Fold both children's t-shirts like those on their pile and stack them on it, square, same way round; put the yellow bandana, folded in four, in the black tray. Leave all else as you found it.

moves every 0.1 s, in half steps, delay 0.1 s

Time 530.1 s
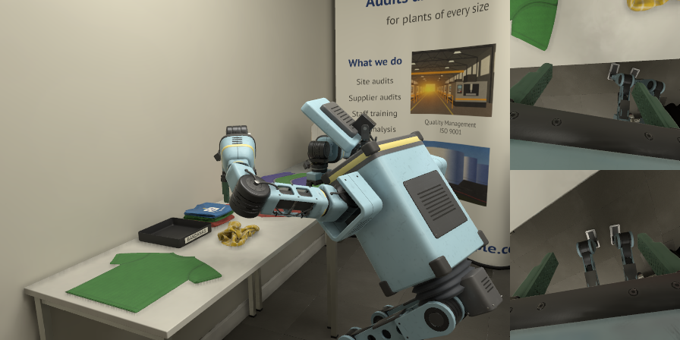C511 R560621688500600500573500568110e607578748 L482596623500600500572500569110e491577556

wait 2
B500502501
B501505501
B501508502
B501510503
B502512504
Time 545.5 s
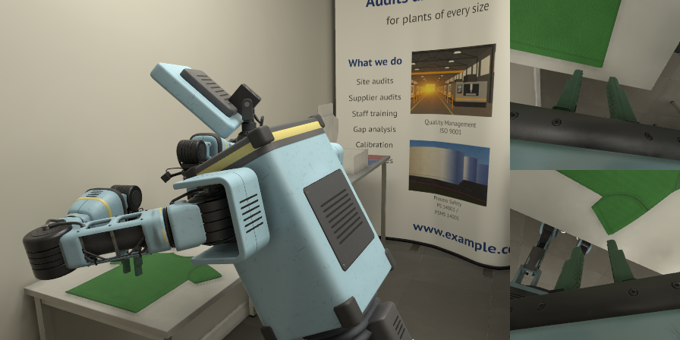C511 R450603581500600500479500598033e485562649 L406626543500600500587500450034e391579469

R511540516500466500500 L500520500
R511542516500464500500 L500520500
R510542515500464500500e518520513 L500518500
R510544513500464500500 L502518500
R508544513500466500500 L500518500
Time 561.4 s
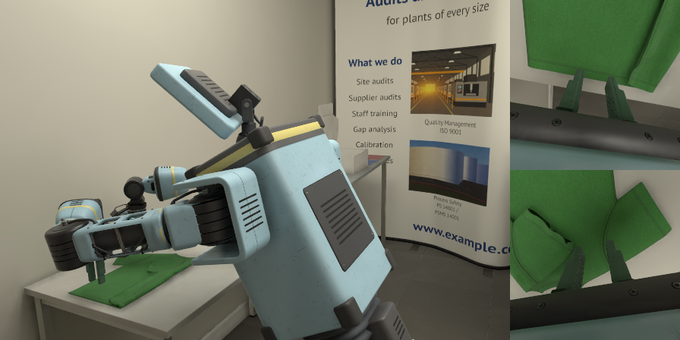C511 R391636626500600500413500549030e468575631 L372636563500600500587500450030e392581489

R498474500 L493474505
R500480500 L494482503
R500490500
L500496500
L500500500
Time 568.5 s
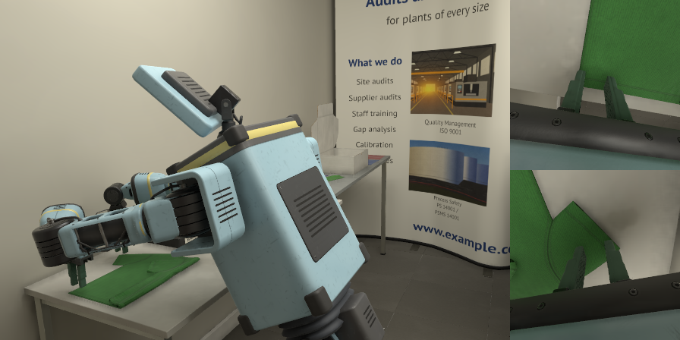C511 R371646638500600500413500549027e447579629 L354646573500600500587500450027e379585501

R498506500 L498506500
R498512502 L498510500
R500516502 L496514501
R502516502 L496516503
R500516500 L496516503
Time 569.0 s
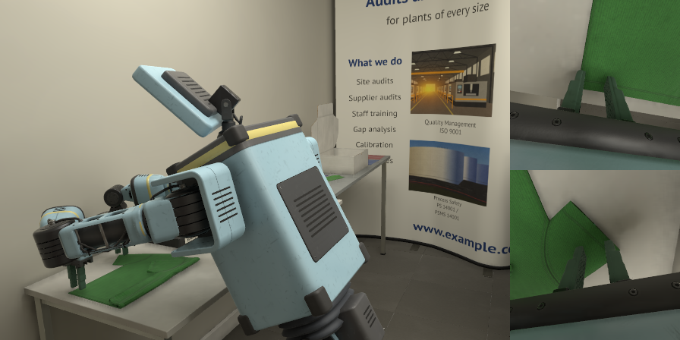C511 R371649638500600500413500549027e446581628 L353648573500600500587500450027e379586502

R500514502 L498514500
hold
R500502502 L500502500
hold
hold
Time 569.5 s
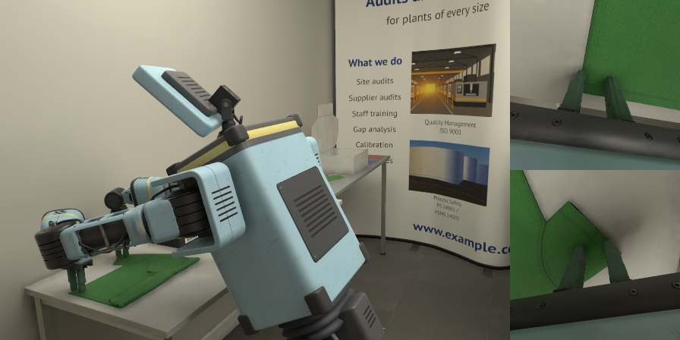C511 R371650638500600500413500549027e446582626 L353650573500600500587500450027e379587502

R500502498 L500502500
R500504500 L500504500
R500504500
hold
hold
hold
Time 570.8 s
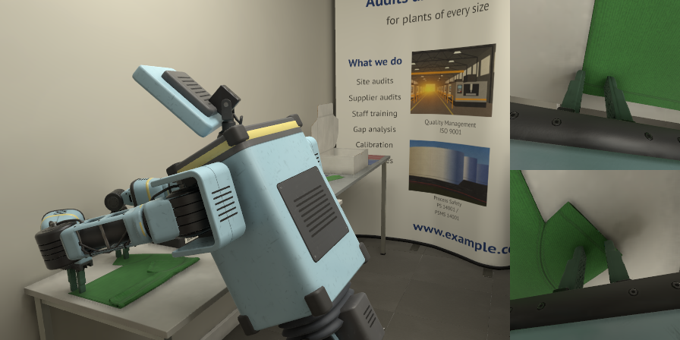C511 R371652638500600500413500549027e446582625 L353650573500600500587500450027e379587502

R498504500
hold
hold
hold
R500502500500500500497 L500504500502500500497
hold
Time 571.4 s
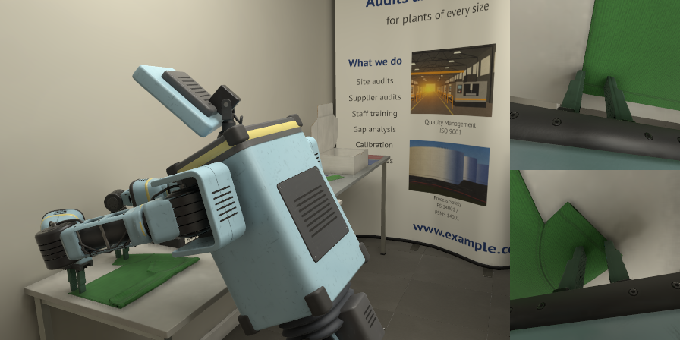C511 R371652638500600500413500549027e445582623 L353650573500600500587500450027e379587502

L498504500500500500497
R500502500500500500497
L500504500500500500497
R500502502500500500497
L500504500500500500497
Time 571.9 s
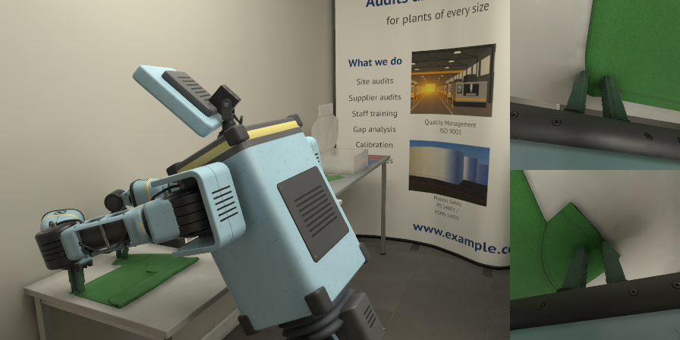C511 R371652638500600500413500549019e446582624 L353650573500600500587500450019e379587502

R500502500500502500497
L498504500500500500497
R500502500500500500497
L500504500500500500497
R498502500500500500497
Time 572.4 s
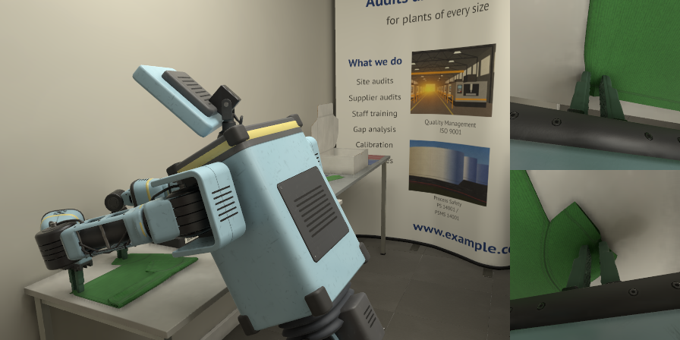C511 R371652638500600500413500550013e446583625 L353650573500600500587500450012e379587502

L500504500500500500497
R500502500500500500497
R500502500 L500504500500500500497
R500502500500500500497
hold
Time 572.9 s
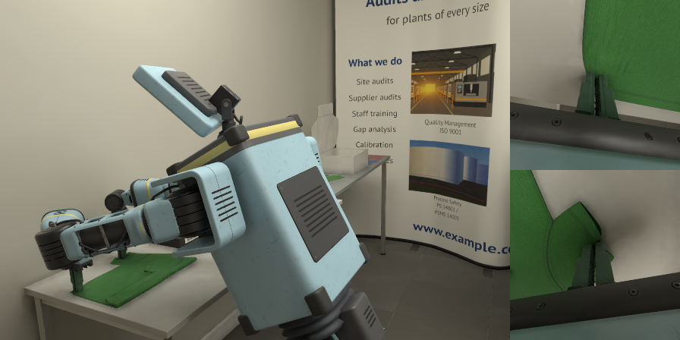C511 R371652638500600500413500550000e446583625 L353650573500600500587500450004e379587502

hold
hold
hold
R502496500
R504490497
R506484499
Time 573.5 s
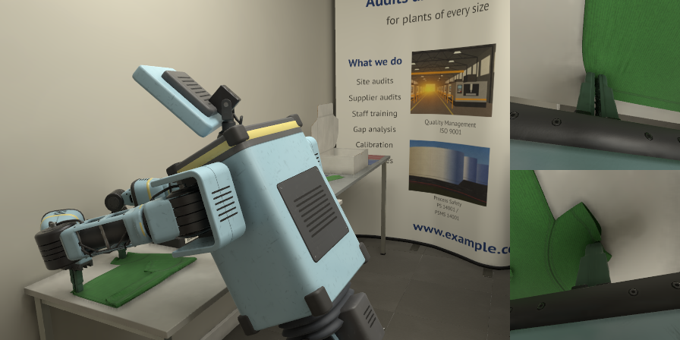C511 R372651638500600501413500550000e447582628 L353650573500600500587500450004e379587502

R506480497
R506480497
R506484497
hold
R502498500
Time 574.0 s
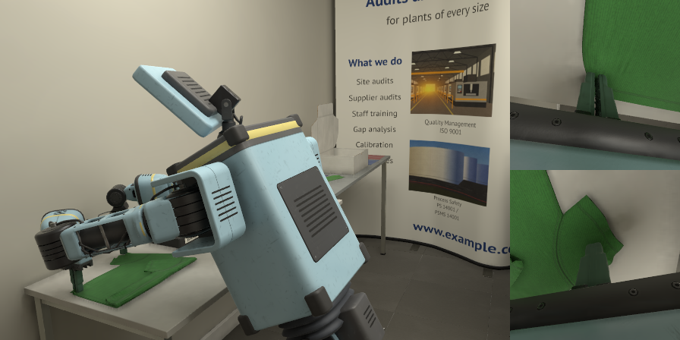C511 R373647637500600501413499550000e449581634 L353650573500600500587500450004e379587502

hold
hold
R498500500500500500538
hold
R498500500
hold
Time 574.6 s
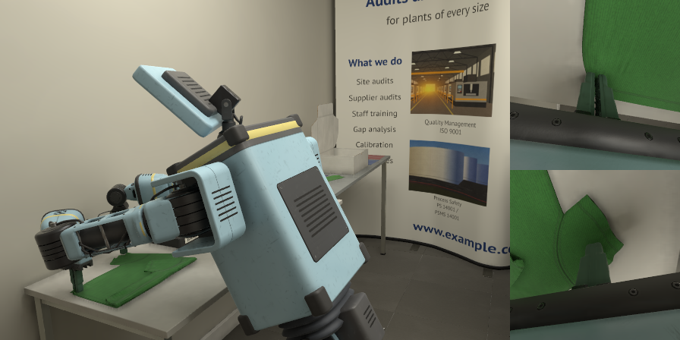C511 R373647637500600501413499550000e449581634 L353650573500600500587500450004e379587502

hold
hold
hold
hold
hold
R498502500
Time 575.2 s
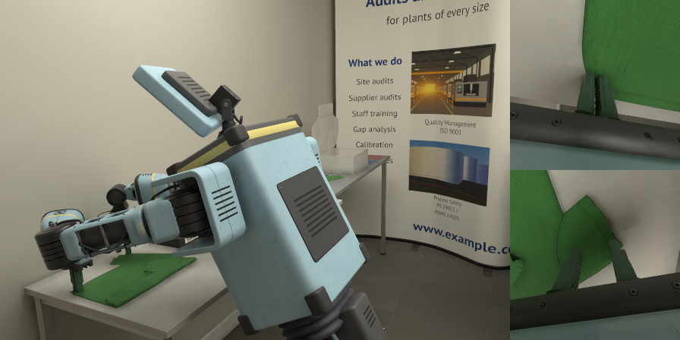C511 R373647637500600501413499550038e449581634 L353650573500600500587500450004e379587502

R496504503
R496506501
R498508500
R498514500
R498518502
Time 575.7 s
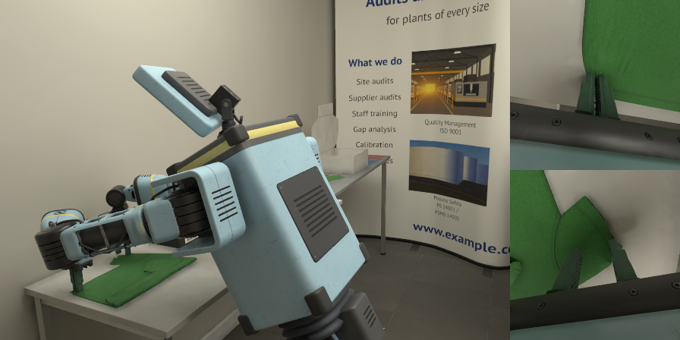C511 R372649637500600500413500550038e448582632 L353650573500600500587500450004e379587502

R498518500
R498516500
R498512500
R498508500
hold
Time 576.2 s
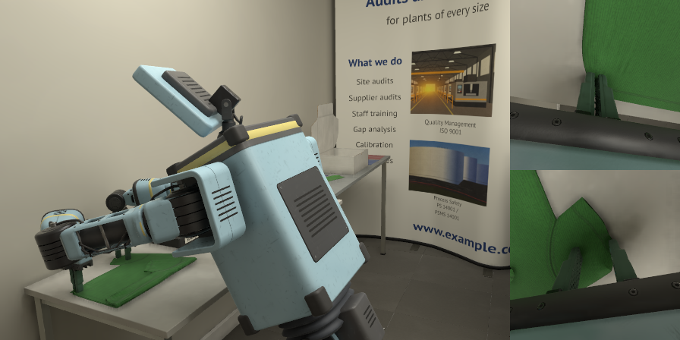C511 R372652638500600501413499550038e447583629 L353650573500600500587500450004e379587502

hold
hold
R500504500500500500497
hold
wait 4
R500504502498500500497
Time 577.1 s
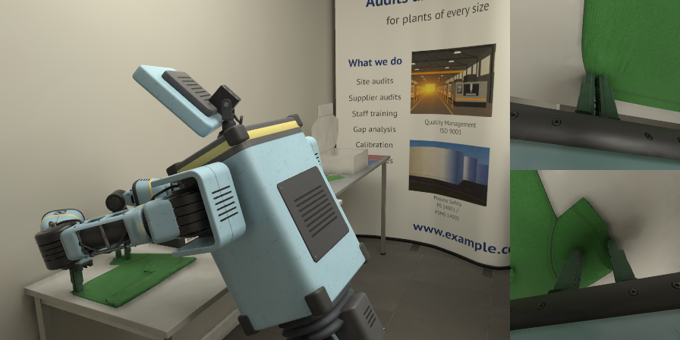C511 R372652638500600501413499550035e447583629 L353650573500600500587500450004e379587502

hold
R500504502500500498497
hold
R500504500500500500497
hold
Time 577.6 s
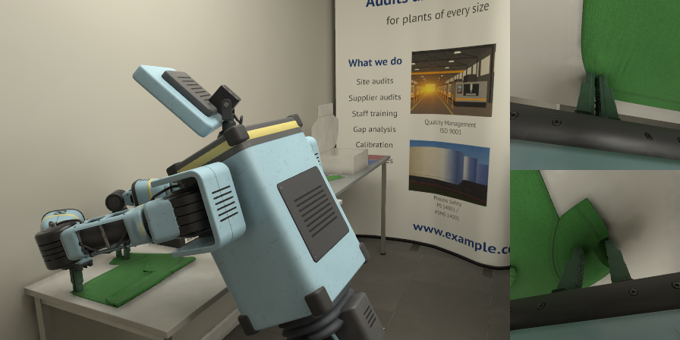C511 R372652638500600500413500550027e447583628 L353650573500600500587500450004e379587502

R502504500500500500497
hold
R500504502500500500497
hold
R500504502500500500497
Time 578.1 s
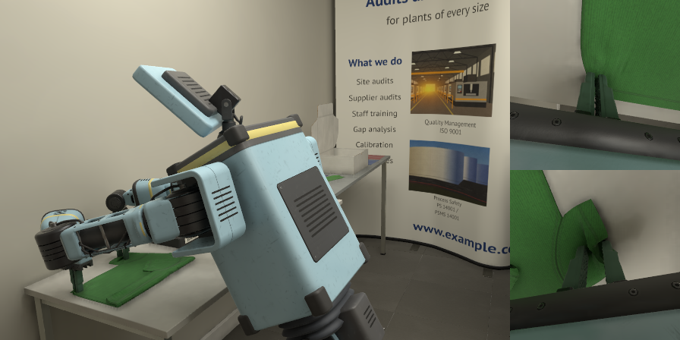C511 R372652637499600500413500550021e447583629 L353650573500600500587500450004e379587502

hold
R500504502500500498497
hold
R502504500502500500497
hold
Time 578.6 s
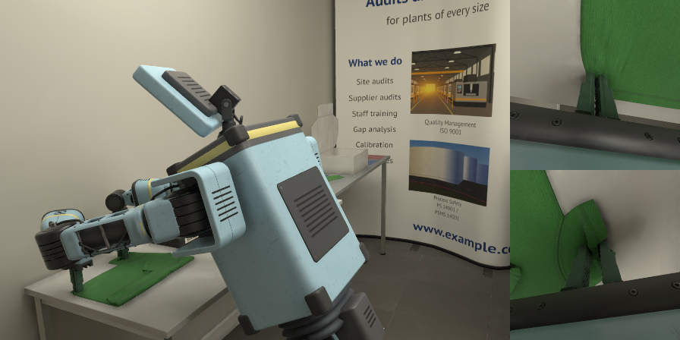C511 R372652638500600500413500550013e447583628 L353650573500600500587500450004e379587502

R500504502500500500497
hold
R500504500500500498497
hold
hold
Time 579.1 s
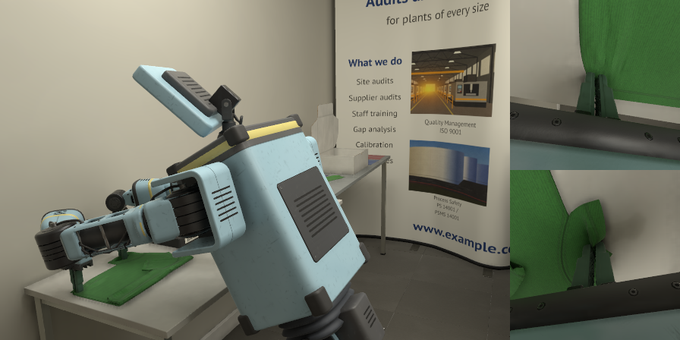C511 R372652638500600500413500549005e447583627 L353650573500600500587500450004e379587502

hold
hold
R502500500500500502500 L500502500
R504494499 L500500500500500502500
R506490501500502502497 L500498500
R506482497503502504500e514486536 L502494498503500504500
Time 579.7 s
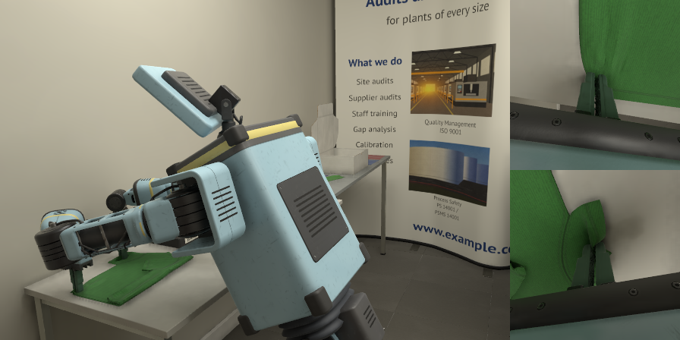C511 R372651637499600500413499549005e449583633 L353650574499600500587501450004e379587502

R509478494503500504500 L502492498503500506500
R513474494503500504507 L504490497503500506500
R517472493503500506500 L506488497503500506500
R519470491503500506507 L508486497505500505500
R523472490503500506500 L509488494505500505500
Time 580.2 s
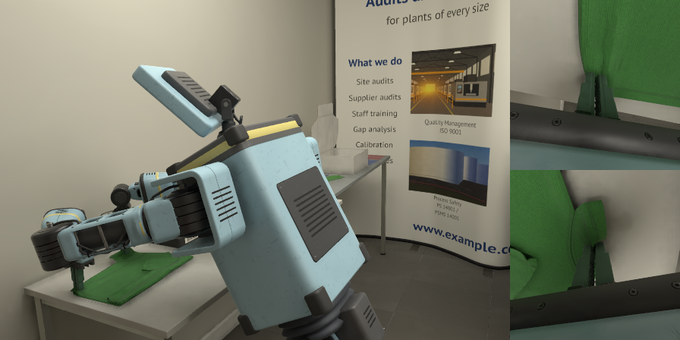C511 R375645636494600504413493550004e455579644 L354648573495600503586506450004e379586497

R526472488503500506500 L509490494503500508500e495488483
R530476485503500506500 L509490494503500508500
R532478485503500506500 L511490494503500506500
R532482485503500508500 L511492494503500506500
R532484485503500508500e529486532 L511492494505500507500
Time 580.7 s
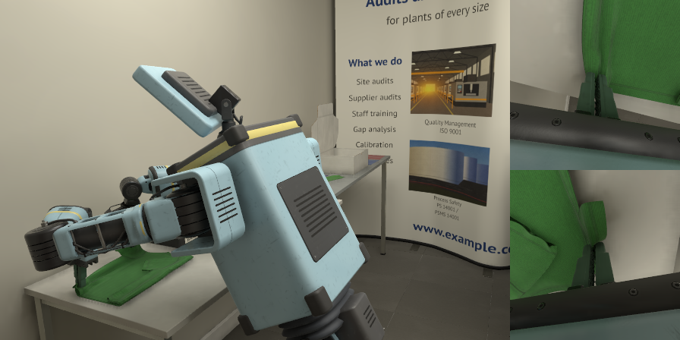C511 R383638632488599507414486549004e463576655 L357645571489599507586513450004e378584493

R534490484503500506500 L513494494505500507500
R536492482503500506500 L513496494503500506500
R536498482505500505500 L513500494503500506500
R534500482505500505500 L513500494503500508500
R534504484503500506500 L513500492503500508500
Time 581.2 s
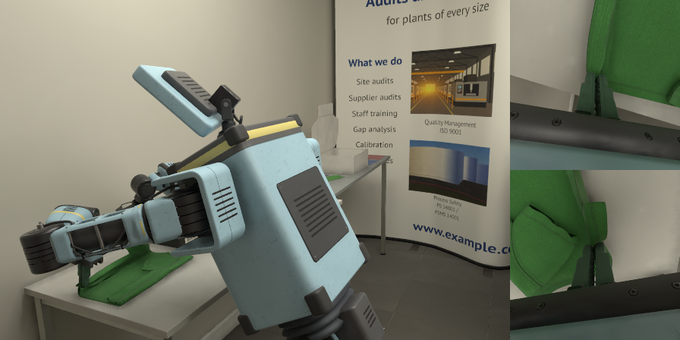C511 R392635628482598511415479549004e469574661 L360644570482598510585521451003e378584488

R534508484503500506500 L513500492505500505500
R532512485503500506500 L511504494505500505500
R530514485503500506500 L511504494503500508500
R528516485503500508500 L509504494503500508500
R526520488505500507500e511504508 L510506496503500508500
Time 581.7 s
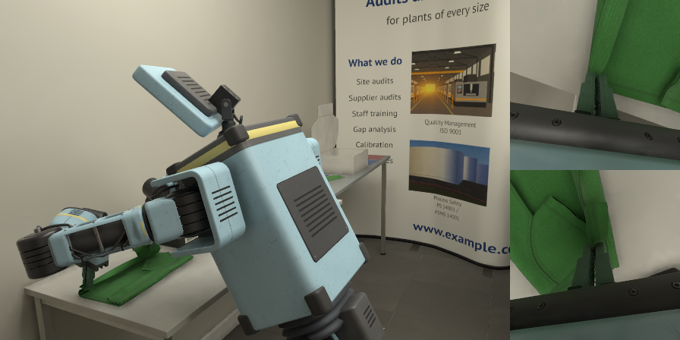C511 R400638624476596514417472548004e474577664 L364644568476596514583528452003e378585484

R522522488505500505500 L510508496503500506500
R518522489503500506500 L508508497505500505500
R517524491503500506500 L506506497505500505500
R513522494503500506500 L506506497503498506500
R510518496503500504500 L504506497503500506500
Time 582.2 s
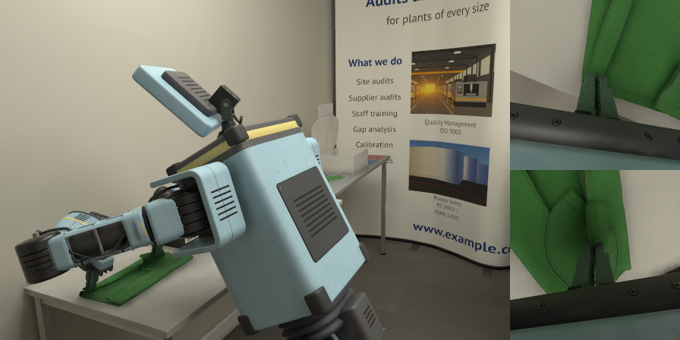C511 R406644621470594517419466547004e476579665 L366646567471594517582534453003e379587482

R508516499503500504500 L502506498503500504500
R506514497 L502504498501500504500
R504510497500500502500 L502502500
R500504500500500502500
hold
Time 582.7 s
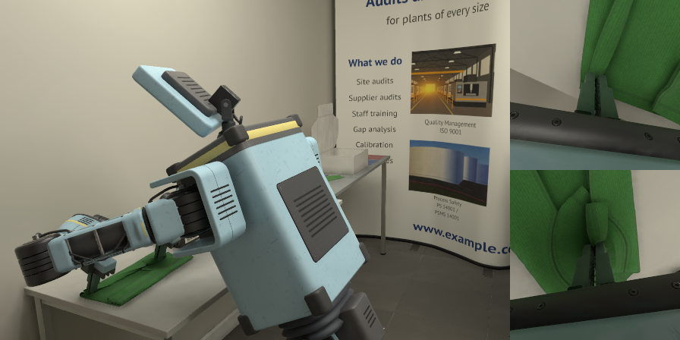C511 R407647620468593518419463546004e477581665 L366647567468593518580537454003e379588481

hold
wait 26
R500498500500500500532 L500500500500500500526
R500494500 L500498500
hold
L500498500
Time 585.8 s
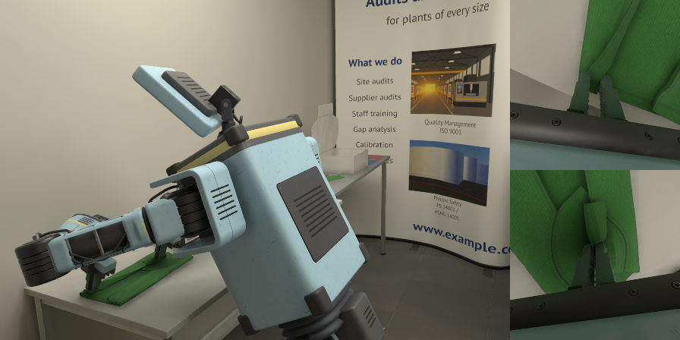C511 R407646620467593519420463546004e477581666 L366647567468593518580537454028e379588481

hold
hold
hold
hold
hold
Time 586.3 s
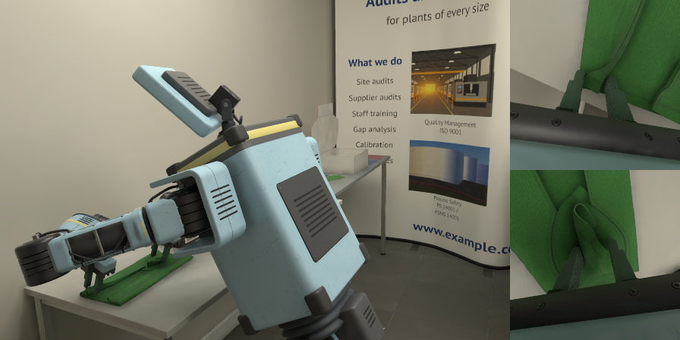C511 R407646620467593519420463546036e477581666 L366647567468593518580537454029e379588481

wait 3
R500500500497500496500 L500500500499500496500
R498500500497500492500 L500500500497500492500
R496500503494500489500 L500500500494500489500
R496502503492500485500 L498500500492500485500
R496502503489500482500 L498500500489500482500
R496502501486500478500 L500500500486500478500
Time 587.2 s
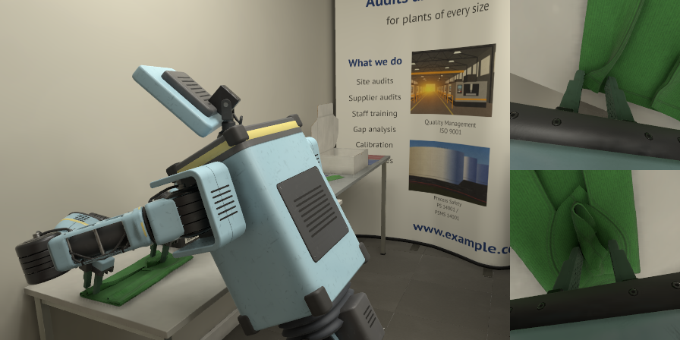C511 R406647621477596513416473548036e475580664 L366647567477596514584527452029e378587484

R496500501485500472500 L500502500483500472500
R498500502483500470500 L500502500483500470500
R498500502483500470500e477496483 L500502502483500468500
R500502500483500470500 L502500500483500470500e499492545
R502500498486500476500 L504500497486500476500
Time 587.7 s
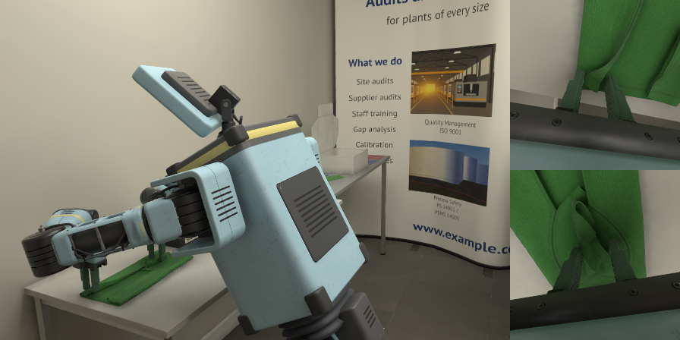C511 R406647621503600499413503550036e469580660 L366647567503600499587497450029e378586494

R507500495489500482500 L507500495489500482500
R519502491492500487500 L519502491492500487500
R526500488494500491500 L526500488494500491500
R530500485497500494500 L530500483495500495500
R534500482499500496500 L530500483497500496500
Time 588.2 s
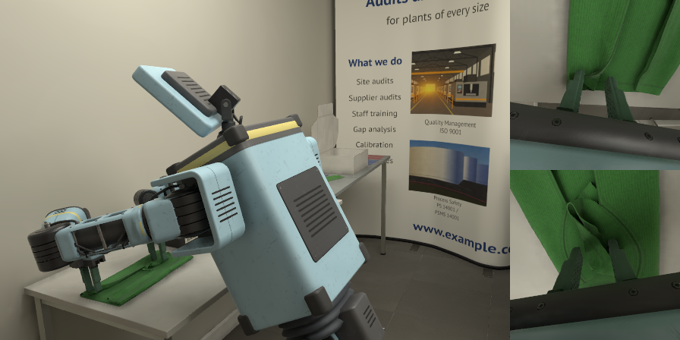C511 R410647619517598490415520549036e469582659 L370647565517598491585481451029e378586495

R538500482 L530500483
R541500481 L532500485
R543502479 L530500485
R543502479 L530500485
R540500481e516494514 L526500488
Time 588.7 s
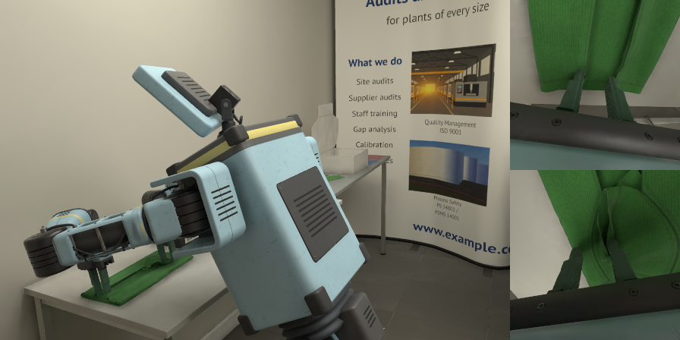C511 R421647613518598490415520549036e474583663 L379647561518598490585479451029e378587490

R534498484 L522498488500500502500
R524496486501500504500 L519492491503500508500
R518492489503500508500 L517486491506500511500
R515478493508500511500 L515474492508500513500
R513466494508500513500 L513464494508500513500e496478478
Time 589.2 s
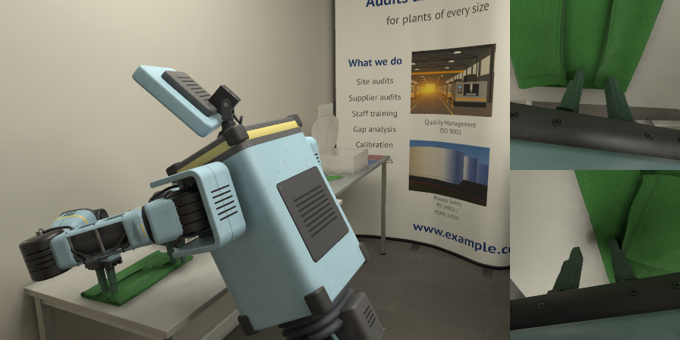C511 R428646610514599492414516549036e477581666 L384645558512599493586486451029e378586485

R509460494508500513500 L509460494508500511500e495474483
R506460497506500511500 L507462495506500509500
R504462497506500509500 L505466495503500508500
R502466498505500507500 L504468499503500508500
R502474500503500506500 L504476499503500506500
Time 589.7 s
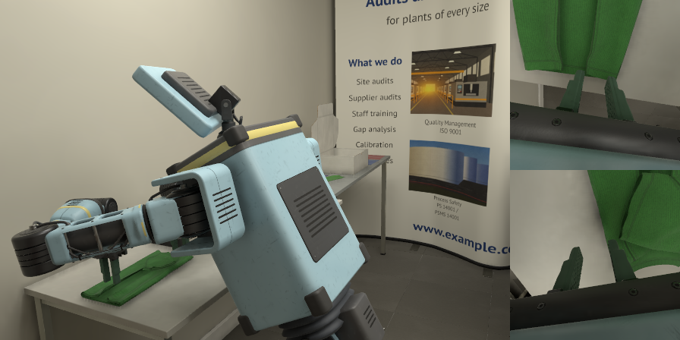C511 R430635609503600499413503550036e479575668 L387635556502600498587497450029e377581481

R502482500503500504500 L502482500503500504500
R500490500
hold
hold
hold
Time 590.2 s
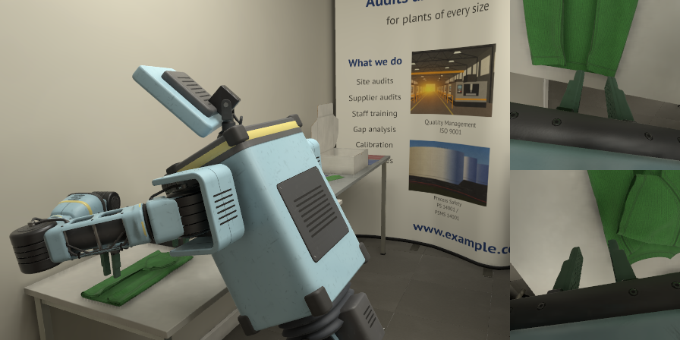C511 R430632609500600500413500550036e479574668 L387632556500600500587500450029e377580481

B499501505
B498502518
L500500498 B495504536
B493506552
B492507561
